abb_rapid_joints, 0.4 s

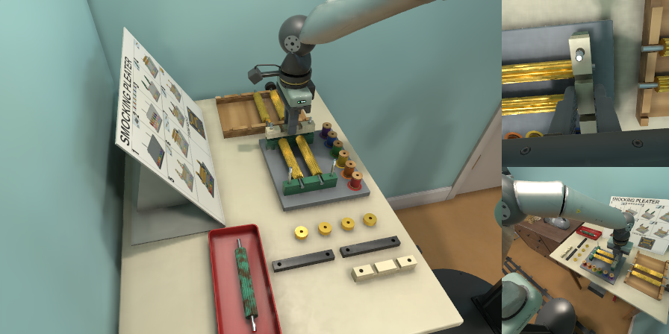R joints 38 42 1 81 -1 57 -36, 525 -359 79, 0 0 -100, -1 -100 0, 17. Torso joints 459. Camera 761 275 612, -15 -69 -71, -98 22 -1
MoveAbsJ [37.5,41.8,1.4,81.3,-0.9,56.9,-35.7], vmax, fine, tool0;
g_MoveTo 17.5;
Set_torso [458.8];

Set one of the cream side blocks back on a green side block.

MoveAbsJ [37.5,42.4,1.4,81.6,-0.9,56.0,-35.7], vmax, fine, tool0;
g_MoveTo 0.0;
